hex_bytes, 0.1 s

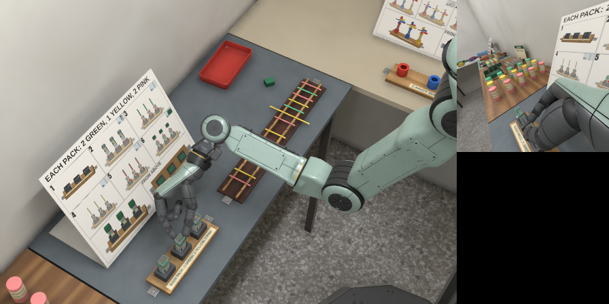R -111 1351 835, 14 64 -76, -99 5 -15, 2, tips 19 41 148, 22 71 150, 8 52 87, -13 49 79. Base. Camera 1449, 0 78 62, 100 -1 0

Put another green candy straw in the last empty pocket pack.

8317EF7C77F07E07EEFAE8008008008008008008007FF81080080080C800800800
